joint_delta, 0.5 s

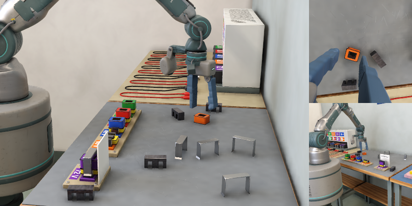R joints 10 43 90 0 47 -51, 630 -107 58, 0 0 -100, -65 76 0, 56. Torso joints 163. Camera 152 -1392 481, 25 92 -29, 97 -26 0

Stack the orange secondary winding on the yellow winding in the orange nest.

R500510500499485506500
